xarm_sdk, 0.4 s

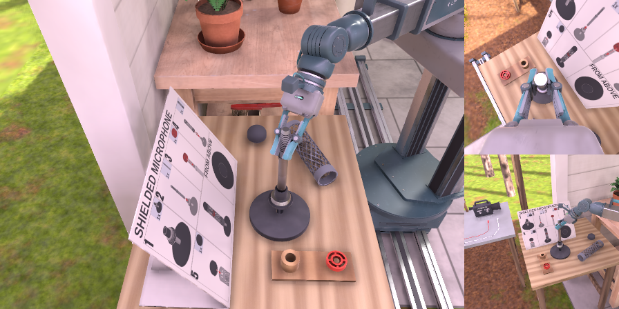R 739 351 238, 54 46 -71, 65 -76 0, 15. Camera 974 859 794, -17 -68 -71, -96 29 -4
arm.set_servo_cartesian([738.7, 351.4, 238.0, -180.0, -45.1, 40.2])
arm.set_gripper_position(130)

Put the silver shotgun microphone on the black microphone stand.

arm.set_servo_cartesian([738.9, 351.5, 208.2, -180.0, -45.0, 40.2])
arm.set_gripper_position(2)
